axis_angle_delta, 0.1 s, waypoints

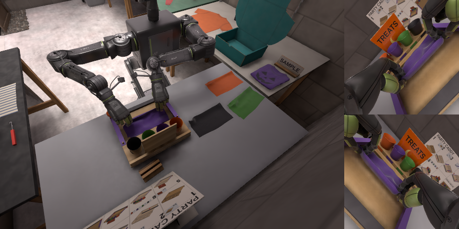R 421 -388 59, 12 -1 -99, 96 26 12, 0, tips 17 43 122, 24 57 125, 6 55 124, -10 43 56, -22 41 51. L 424 -207 57, 12 0 -99, -95 29 -12, 0, tips 17 -43 122, 23 -58 124, 6 -56 124, -10 -43 56, -22 -42 51. Base. Camera 874 -416 725, -47 30 -83, 53 85 1

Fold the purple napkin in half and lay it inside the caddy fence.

right position: -1.3 0.1 -1.1; rotation: 0.94 -0.26 0.21 0.2; thumb: -0.1 0.6 -0.3; index: -0.1 -0.6 -0.2; middle: 0.1 -0.3 -0.2; ring: 0.0 -0.1 0.1; little: 0.0 0.0 0.0
left position: -1.4 0.0 -1.0; rotation: -0.61 -0.60 -0.51 0.1; thumb: 0.0 -0.6 -0.2; index: -0.1 0.5 -0.2; middle: -0.1 0.2 -0.1; ring: 0.0 0.0 0.0; little: 0.0 0.0 0.0
base: 0.0 0.0 0.0
